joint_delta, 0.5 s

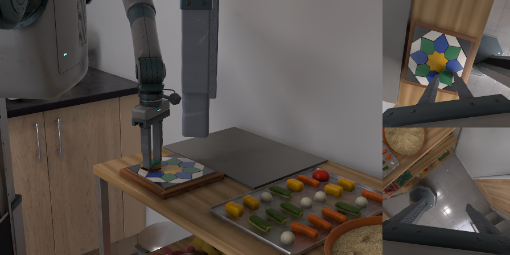R joints -2 120 8 124 118 -78 34, 404 -446 1332, 0 0 -100, 0 -100 0, 128. L joints 54 86 -119 139 31 -55 51, 201 420 914, 0 0 -100, -37 -93 0, 45. Torso joints 917. Base. Camera 445 -994 1487, -9 94 -32, 100 10 1

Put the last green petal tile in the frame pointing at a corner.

L487482496482486504511496 B500500500
